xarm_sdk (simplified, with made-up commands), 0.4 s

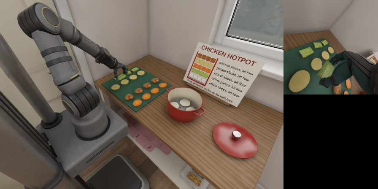R 384 230 102, 0 0 -100, 100 9 0, 51, tips 13 7 105, 18 71 106, 3 71 105. Base. Camera -33 -431 625, 49 56 -67, 72 -69 -4
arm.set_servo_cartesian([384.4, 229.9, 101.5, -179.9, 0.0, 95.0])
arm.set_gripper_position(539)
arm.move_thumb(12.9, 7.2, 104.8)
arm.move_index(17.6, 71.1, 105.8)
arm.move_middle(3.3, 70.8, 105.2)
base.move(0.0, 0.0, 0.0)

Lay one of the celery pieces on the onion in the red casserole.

arm.set_servo_cartesian([455.7, 151.7, 115.3, -179.8, 0.1, 98.7])
arm.set_gripper_position(381)
arm.move_thumb(12.8, 13.1, 104.8)
arm.move_index(17.5, 68.2, 105.8)
arm.move_middle(3.4, 68.8, 104.9)
base.move(-0.1, 0.0, 0.0)
